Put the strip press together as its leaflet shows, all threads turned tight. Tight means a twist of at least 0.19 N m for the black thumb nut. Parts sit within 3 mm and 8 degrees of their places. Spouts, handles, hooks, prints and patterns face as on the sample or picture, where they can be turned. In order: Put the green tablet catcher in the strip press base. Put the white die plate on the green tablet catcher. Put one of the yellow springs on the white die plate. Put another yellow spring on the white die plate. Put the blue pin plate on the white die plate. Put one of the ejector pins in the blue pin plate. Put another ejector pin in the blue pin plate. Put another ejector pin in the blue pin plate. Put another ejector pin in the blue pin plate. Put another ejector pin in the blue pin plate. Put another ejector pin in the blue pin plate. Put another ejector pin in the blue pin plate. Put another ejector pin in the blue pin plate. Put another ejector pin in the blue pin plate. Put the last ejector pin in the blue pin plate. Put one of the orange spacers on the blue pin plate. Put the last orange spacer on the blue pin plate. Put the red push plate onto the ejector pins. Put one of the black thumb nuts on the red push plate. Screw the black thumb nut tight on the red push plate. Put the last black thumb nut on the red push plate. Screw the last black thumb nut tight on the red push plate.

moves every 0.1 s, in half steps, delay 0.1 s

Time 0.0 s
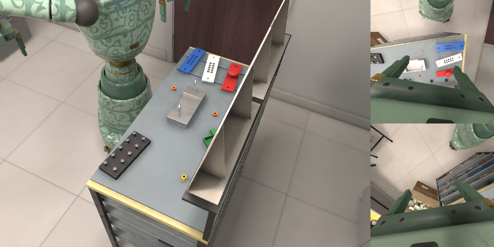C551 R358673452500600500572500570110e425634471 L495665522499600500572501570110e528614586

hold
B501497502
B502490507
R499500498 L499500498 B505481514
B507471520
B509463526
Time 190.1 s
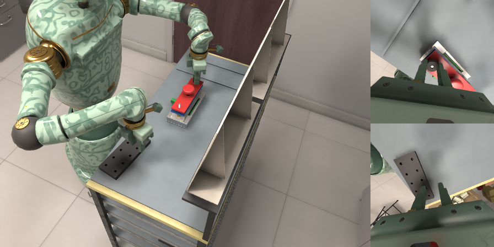C551 R469713398500600500577500437030e401671376 L519715483500600499491499400025e513683552

L497502500498614501500e500502503
L497502500497612502500e500502503
L497502500498614504500e500504503
L498502501500614503500e500504500
L498502501500614503500e500506500
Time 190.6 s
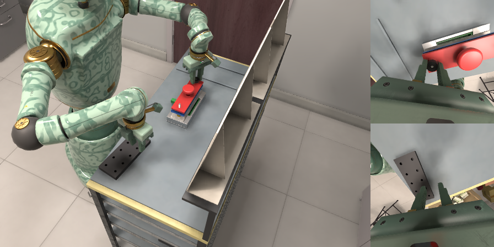C551 R469713398500600500577500437030e401671376 L519715483500600499409500459025e513683552

L497502500500610503500e499510498
L497502500500590503500
L497502500500564503500
L497502500500534503500
L497502500500512503500
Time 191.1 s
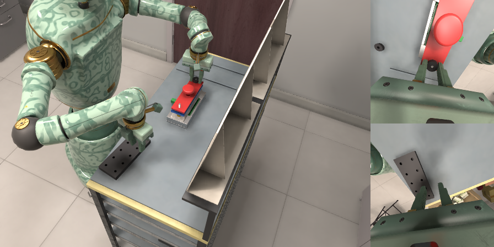C551 R469713398500600500577500437030e401671376 L519715483500600499407500538025e513686551

hold
hold
L498502501501474502511
L498502501501446502500
L498500501501418502500
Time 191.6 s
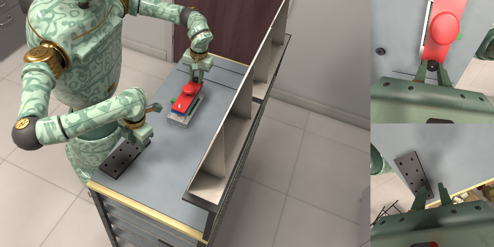C551 R469713398500600500577500437030e401671376 L519715483499600499404500528036e513684552

L498498501500396500500
L498498501500384500500
L500498500500384500500
L501496502500384500500
L501496502500384500500
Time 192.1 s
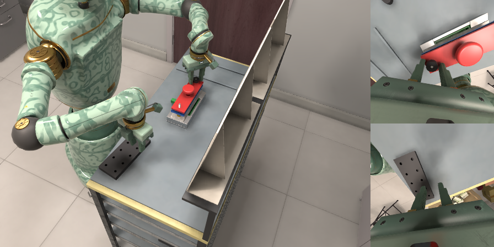C551 R469713398500600500577500437030e401671376 L519716483499600499424498435036e514673555

L498498501500384500500
L498498501502384499500
L500498500502384499500
L500498500500384500500
L498498501500384500500
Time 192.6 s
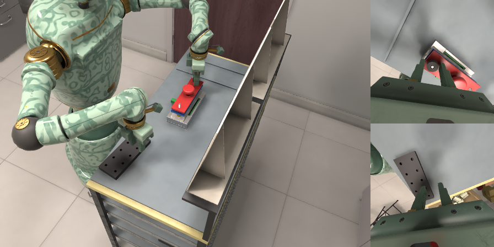C551 R469713398500600500577500437030e401671376 L519716483500600499523499403036e513662556

L498498501500386500500
L500498500500384500500
L500498500500384500500
L500496500500384500500
L498496501500384500500
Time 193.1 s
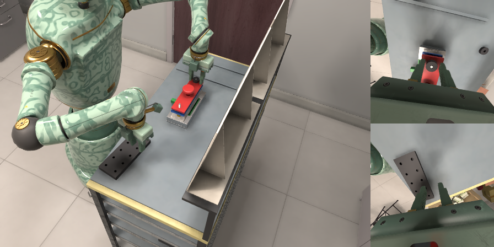C551 R469713398500600500577500437030e401671376 L519716483499600499597500475036e510652555

L500498503500384500500
L500498500498386501500
L500498500498384501500
L500498500500384500500
L498498501500384500500e488476494
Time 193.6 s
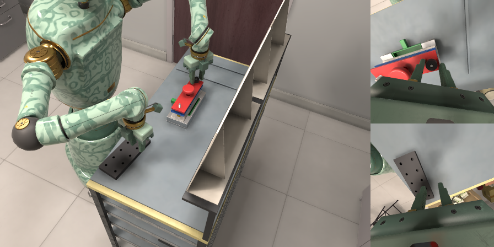C551 R469713398500600500577500437030e401671376 L519716483499600498567502574036e506642553

L498496501500388500500e497494500
L500498503500410500500e504508499
L500500500500434500484
L500500500500464500500
hold
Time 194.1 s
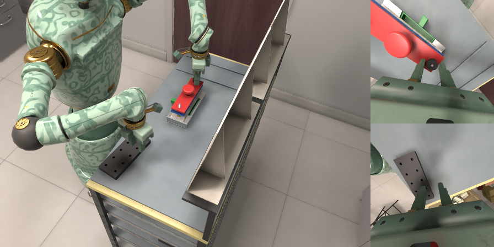C551 R469713398500600500577500437030e401671376 L519716483499600499491501600027e506641552

hold
L498498501500504500492
L498498501500524500500
L498498501500550500500
L498500501500578500500
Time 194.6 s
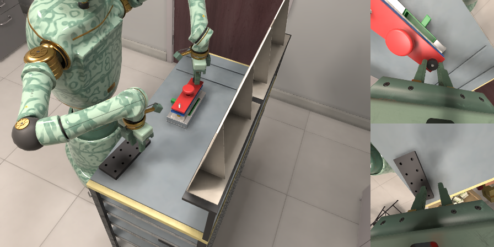C551 R469713398500600500577500437030e401671376 L519716483499600499501501600026e507643553

L498500501500600500500
L497500502500610500500
L498500504500612500500
L498500504500614500500
L498502504500614500500
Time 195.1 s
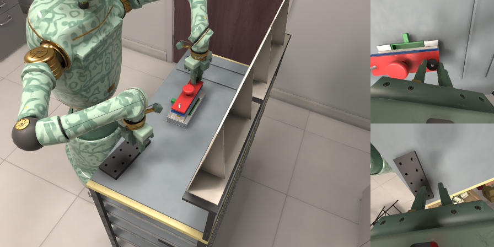C551 R469713398500600500577500437030e401671376 L519715483499600498582501557026e511653555

L499502506500612500500
L499502506500612500500
L499502506500612500500
L501502504500614500500
L502502506500612500500
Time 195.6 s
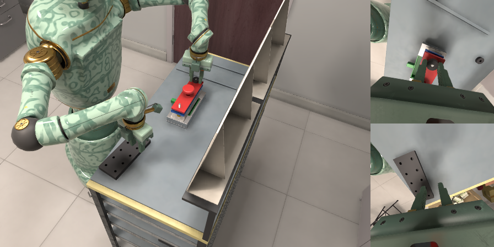C551 R469713398500600500577500437030e401671376 L518715483499600498590500456026e513664556

L502502506500612500500
L504504505500612500500
L502504503500614500500
L502504503500614500500
L504504502499612498500
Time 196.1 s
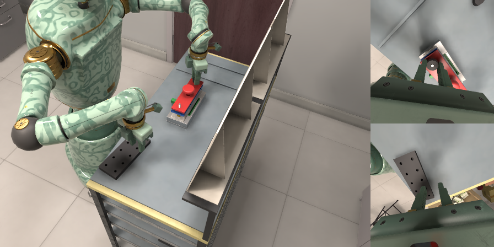C551 R469713398500600500577500437030e401671376 L518715483499600499506499400026e514673555

L503504500497612500500
L503504500497614500500e496548491
L502504499498612501500
L502504499498612501500e497530492
L500504497498614501500e499516498
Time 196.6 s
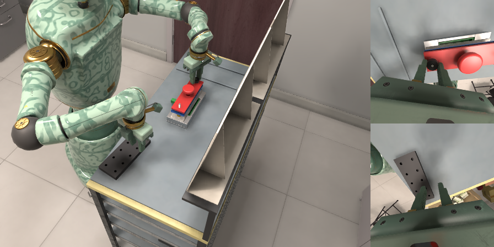C551 R469713398500600500577500437030e401671376 L518715484499600500416499446027e513682552

L500504497497614502500e500508500
L499504496497612502500
L498504497498608501500
L496504495498590501500
L495504496498566501500
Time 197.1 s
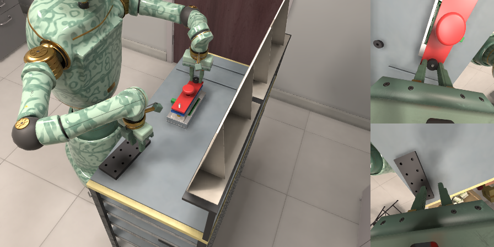C551 R469713398500600500577500437030e401671376 L519715484500600499410500543026e512687551

L495504496498536501500
hold
hold
L500498500500500500500
hold
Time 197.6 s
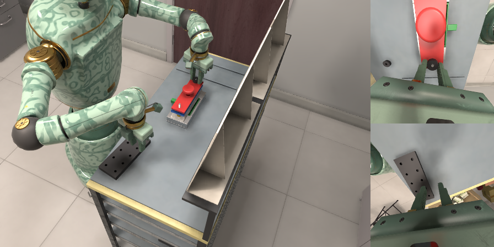C551 R469713398500600500577500437030e401671376 L519715484500600499422501563026e512688550

hold
hold
L500500500500500500500
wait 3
L498500501500496500510
L497502500498474501500
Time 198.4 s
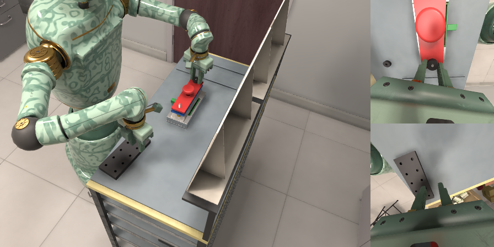C551 R469713398500600500577500437030e401671376 L519715484500600499422501562036e512688551

L495504496498448501500
L496502498500418500500
L497498500500396500500
L498498501500386500500
L500498503500384500500e504468509
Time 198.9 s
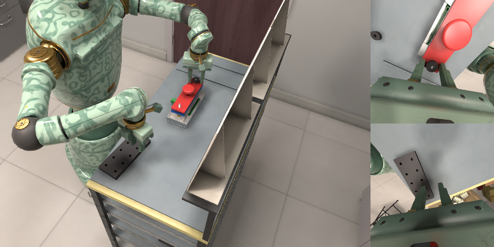C551 R469713398500600500577500437030e401671376 L519716483499600499401499489036e513681553

L501498502500384500500
L500498500500384500500
L500498500500384500500
L498498501500382500500
L498498501500384500500
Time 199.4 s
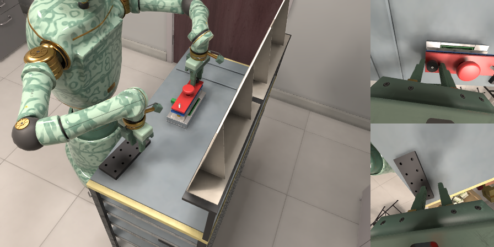C551 R469713398500600500577500437030e401671376 L519716483499600498464498407036e514671555

L498498501500384500500
L501498502500384500500
L501496502500384500500
L500496500500384500500
L498498501501384502500
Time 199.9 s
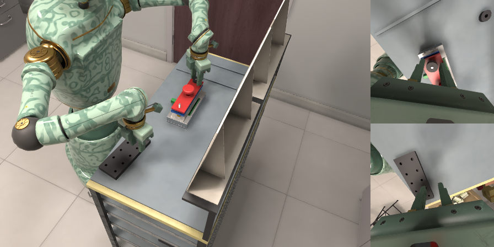C551 R469713398500600500577500437030e401671376 L519716483500600498566499425036e513660556

L498498501501384502500
L500498500500384500500
L500498500500384500500
L498496501500384500500
L500496500500384500500
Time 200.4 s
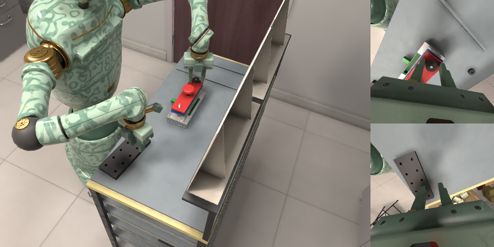C551 R469713398500600500577500437030e401671376 L519716483499600499597501525036e510650555

L500498500500386500500
L500498500500384500500e481458487
L498498501500388500500e486470491
L498498501500408500500
L498498501500434500484e501502502
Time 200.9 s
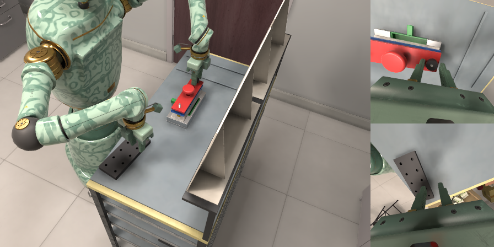C551 R469713398500600500577500437030e401670376 L519716483499600499530501595036e506641552

L500500500500464500500
L501500502
hold
L501500502500506500493
L501500502500526500504
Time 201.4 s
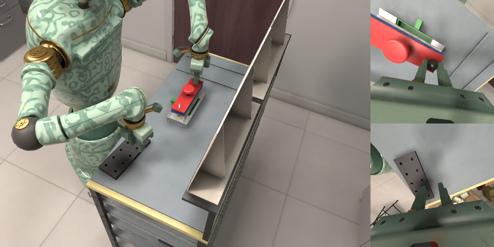C551 R469713398500600500577500437030e401671376 L518716483499600499516501599025e506642553

L500500503500550500500
L500500503500582500500
L500502503500606500500
L500502503500618500500
L500502503500618500500
